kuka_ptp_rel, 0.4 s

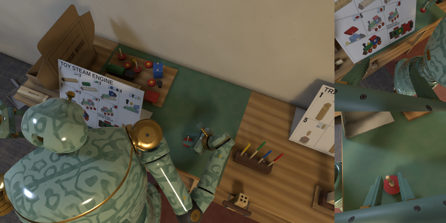R joints -51 2 73 127 -111 106 -116, 116 -431 47, 58 39 -71, 57 -82 1, 30. L joints 79 70 -58 134 -85 75 -56, 369 143 218, -5 -71 -70, -100 7 0, 84. Torso joints 242. Base. Camera -233 -185 1131, 42 -18 -89, -40 -91 -1

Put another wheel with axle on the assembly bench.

R: PTP_REL {A1 4.01, A2 6.87, A3 2.38, A4 5.72, A5 -1.47, A6 2.47, A7 11.12}
L: PTP_REL {A1 -0.05, A2 -0.06, A3 -0.07, A4 0.01, A5 -0.10, A6 -0.05, A7 0.06}
